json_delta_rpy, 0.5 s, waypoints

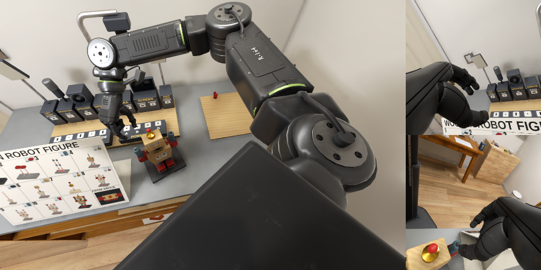R 454 -73 1129, -20 -10 -97, -41 91 -1, 20, tips 13 17 105, 13 62 106, 5 36 62, -8 34 55, -18 33 50. L 581 202 1214, 38 -34 -86, -92 0 -40, 35, tips 13 -15 104, 20 -63 105, 5 -63 106, -8 -33 55, -18 -33 50. Base. Head -43 57. Camera 105 -46 1530, 39 -37 -84, -68 -73 0

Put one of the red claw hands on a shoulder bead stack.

{"right": {"position": {"x": 11.0, "y": -66.6, "z": 6.2}, "rotation": {"roll": -1.0, "pitch": 2.9, "yaw": -24.4}, "thumb": {"thumb_x": 0.1, "thumb_y": 0.2, "thumb_z": 0.0}, "index": {"index_x": -0.1, "index_y": -0.5, "index_z": 0.0}, "middle": {"middle_x": 0.0, "middle_y": 0.1, "middle_z": 0.2}, "ring": {"ring_x": 0.0, "ring_y": -0.1, "ring_z": -0.1}, "little": {"little_x": 0.2, "little_y": 0.0, "little_z": 0.1}}, "left": {"position": {"x": 0.1, "y": -0.7, "z": 0.1}, "rotation": {"roll": 0.1, "pitch": 0.0, "yaw": 0.0}, "thumb": {"thumb_x": 0.1, "thumb_y": 0.4, "thumb_z": 0.0}, "index": {"index_x": 0.0, "index_y": 0.2, "index_z": 0.0}, "middle": {"middle_x": 0.0, "middle_y": 0.1, "middle_z": 0.0}, "ring": {"ring_x": -0.1, "ring_y": 0.0, "ring_z": 0.1}, "little": {"little_x": 0.2, "little_y": 0.0, "little_z": 0.0}}}
